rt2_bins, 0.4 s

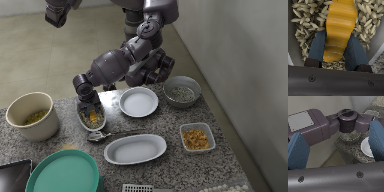R 456 98 1289, -1 100 -7, 99 0 -15, 94. L 752 250 824, 0 0 -100, -85 52 0, 32. Camera 1116 799 1594, -55 -38 -74, -55 84 -2

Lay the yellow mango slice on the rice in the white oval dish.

0 128 128 128 128 128 128 0 135 124 127 128 128 128 171
